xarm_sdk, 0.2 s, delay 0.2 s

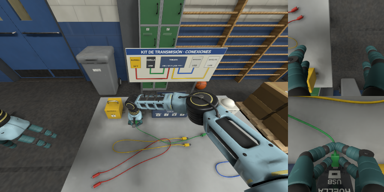R 476 53 49, 1 0 -100, -2 100 0, 0, tips 19 -5 127, 19 4 126, -19 12 131, -19 -15 131. L 286 429 254, 0 0 -100, 0 100 0, 112, tips 19 66 131, 19 -66 131, -19 -66 131, -19 66 131. Base. Camera 135 2 641, 71 -1 -70, -1 -100 0
right.set_servo_cartesian([475.7, 53.1, 49.1, -179.8, 0.8, -178.8])
right.set_gripper_position(0)
right.move_thumb(18.6, -5.2, 127.1)
right.move_index(18.6, 4.3, 126.3)
right.move_middle(-18.6, 12.1, 131.1)
right.move_ring(-18.6, -15.2, 131.0)
left.set_servo_cartesian([285.8, 429.4, 253.9, 179.8, 0.2, 179.8])
left.set_gripper_position(850)
left.move_thumb(18.6, 66.0, 131.1)
left.move_index(18.6, -66.0, 131.1)
left.move_middle(-18.6, -66.0, 131.1)
left.move_ring(-18.6, 66.0, 131.1)
base.move(0.0, 0.0, 0.0)

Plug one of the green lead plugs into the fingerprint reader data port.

right.set_servo_cartesian([449.9, 50.9, 25.7, -179.8, 0.2, -179.8])
right.set_gripper_position(7)
right.move_thumb(18.6, -9.8, 129.5)
right.move_index(18.6, 9.2, 128.5)
right.move_middle(-18.6, 5.9, 128.7)
right.move_ring(-18.6, -9.0, 129.1)
left.set_servo_cartesian([285.9, 429.3, 253.9, 179.8, 0.2, 179.8])
left.move_thumb(18.6, 66.1, 131.0)
left.move_index(18.6, -66.1, 131.0)
left.move_ring(-18.6, 66.1, 131.0)
base.move(0.1, 0.0, 0.0)
